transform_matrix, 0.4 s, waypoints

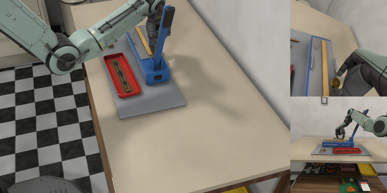R 630 249 95, -6 -8 -99, 60 80 -10, 24, tips 19 26 148, 20 86 150, 8 52 90, -13 49 80. Camera 263 -754 838, 22 69 -69, 95 -31 -1
matrix: -0.799 0.598 -0.056 0.630 0.601 0.795 -0.083 0.249 -0.005 -0.100 -0.995 0.095; gripper: 0.024; thumb: 0.019 0.026 0.148; index: 0.020 0.086 0.150; middle: 0.008 0.052 0.090; ring: -0.013 0.049 0.080

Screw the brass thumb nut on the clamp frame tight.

matrix: -0.801 0.595 -0.060 0.629 0.598 0.797 -0.081 0.248 0.000 -0.101 -0.995 0.096; gripper: 0.022; thumb: 0.019 0.027 0.149; index: 0.020 0.083 0.150; ring: -0.013 0.049 0.079
